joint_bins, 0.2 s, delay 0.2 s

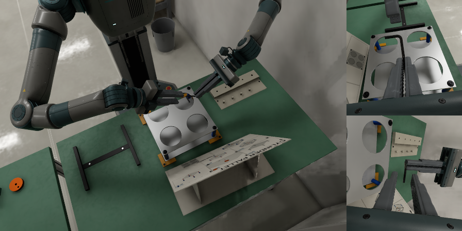R joints 64 38 -66 115 -87 55 -113, 544 25 244, 0 80 -60, 1 60 80, 29. L joints 70 58 -81 113 -63 46 -54, 537 120 193, -1 -81 -59, -100 1 0, 5. Torso joints 799. Base. Camera 1014 -159 1013, -46 15 -87, 44 90 -7

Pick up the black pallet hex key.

128 128 128 128 128 128 128 57 128 128 128 128 128 128 128 0 128 128 128 128
